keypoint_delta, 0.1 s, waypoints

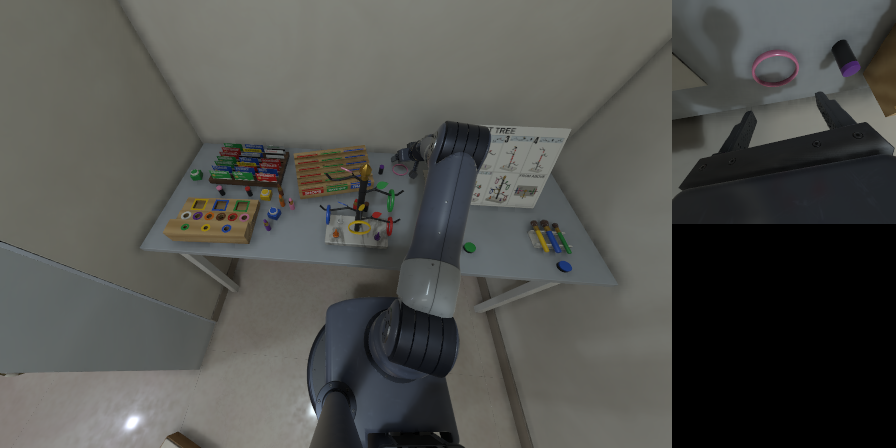R 296 671 770, -9 77 64, -99 0 -15, 87. Base. Camera 742, 0 84 54, 100 0 0

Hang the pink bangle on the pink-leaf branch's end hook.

R500516500 B500499500
